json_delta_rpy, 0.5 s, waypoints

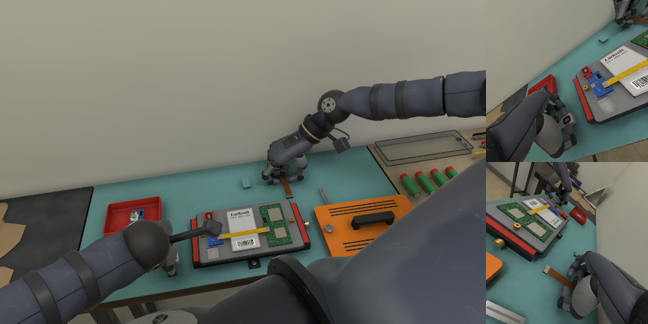R 581 -90 -3, 1 6 -100, 20 98 6, 9, tips 18 30 107, 18 64 108, 6 43 74, -10 40 66, -21 39 60. L 467 213 6, 0 -1 -100, -100 8 0, 6, tips 18 -31 107, 19 -61 108, 6 -43 65, -10 -41 58, -21 -40 53. Base. Camera 19 194 608, 72 -24 -65, -36 -93 -6

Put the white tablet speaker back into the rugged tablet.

{"right": {"position": {"x": -0.2, "y": -0.3, "z": -1.5}, "rotation": {"roll": 0.1, "pitch": 0.0, "yaw": 0.0}, "grip": 0.11, "thumb": {"thumb_x": -0.1, "thumb_y": -2.0, "thumb_z": 0.8}, "index": {"index_x": -0.8, "index_y": -0.3, "index_z": 0.0}, "middle": {"middle_x": -0.4, "middle_y": -0.1, "middle_z": -0.4}, "ring": {"ring_x": 0.0, "ring_y": 0.0, "ring_z": 0.2}, "little": {"little_x": 0.2, "little_y": 0.0, "little_z": 0.0}}, "left": {"position": {"x": -4.5, "y": -14.4, "z": 29.9}, "rotation": {"roll": 0.4, "pitch": 0.1, "yaw": -27.8}, "grip": 0.00, "thumb": {"thumb_x": 0.5, "thumb_y": -8.6, "thumb_z": -3.9}, "index": {"index_x": 1.4, "index_y": 9.8, "index_z": -4.9}, "middle": {"middle_x": 0.0, "middle_y": -1.4, "middle_z": -2.2}, "ring": {"ring_x": -1.0, "ring_y": -0.9, "ring_z": -1.8}, "little": {"little_x": -0.2, "little_y": -1.4, "little_z": -1.5}}}
